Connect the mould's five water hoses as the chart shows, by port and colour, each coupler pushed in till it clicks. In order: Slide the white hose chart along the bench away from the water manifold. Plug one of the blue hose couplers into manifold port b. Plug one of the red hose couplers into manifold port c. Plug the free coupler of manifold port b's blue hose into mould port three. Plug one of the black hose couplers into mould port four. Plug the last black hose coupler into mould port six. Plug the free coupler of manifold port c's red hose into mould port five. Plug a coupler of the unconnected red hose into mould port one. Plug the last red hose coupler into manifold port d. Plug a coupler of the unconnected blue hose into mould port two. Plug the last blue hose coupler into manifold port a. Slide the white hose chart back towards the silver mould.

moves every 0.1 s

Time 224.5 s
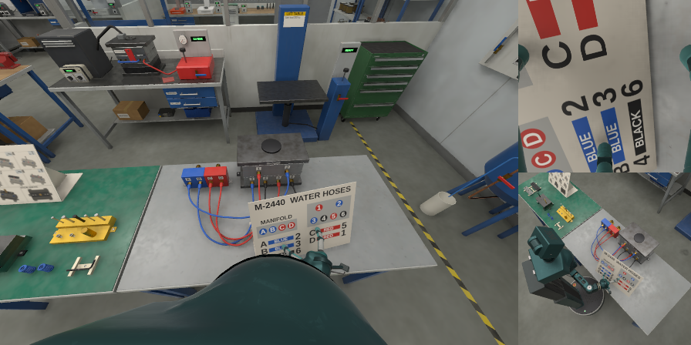C551 R547679300496573569447557437148t500415653i573542653m427542653e474645240

R497500512
R497500510500498500500
R497500510500496500500
R496500512500495500500
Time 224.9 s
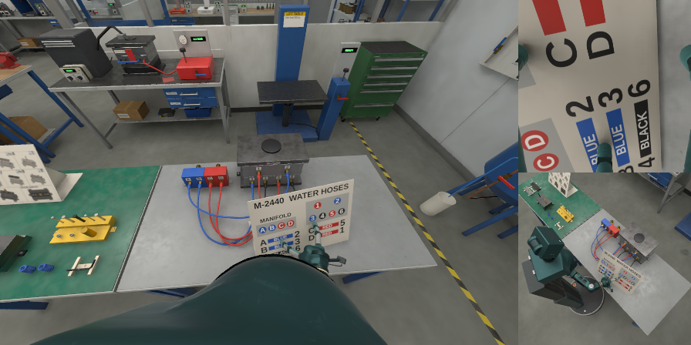C551 R545679305494573569449557435148t500415653i573542653m427542652e476645237

R495500514500494500500t500501500
R495500515500493500500
R495500515500493500500
R494500515500493500500t500501500
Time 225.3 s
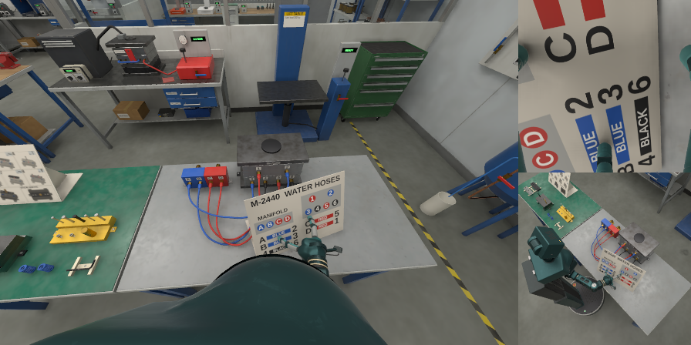C551 R543679311487572568456557431148t500415652i573542653m427542652e481647236

R495500515500494500500
R495500515500494500500
R494500515500493500500
R494501515500493500500t500502500
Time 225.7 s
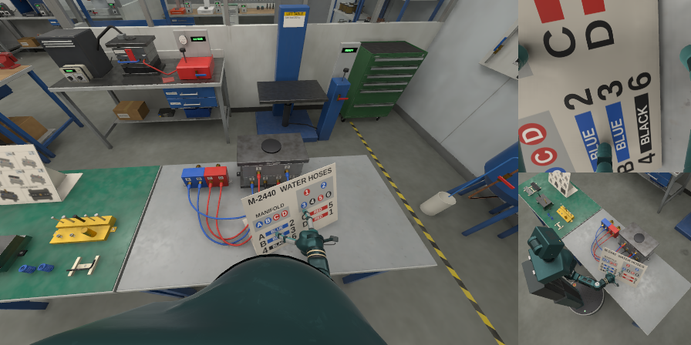C551 R541679318480572566462557427148t500415652i573542653m427542653e486648235

R495501515500493500500
R495500513500494500500
R496500510500496499500t500502501
hold
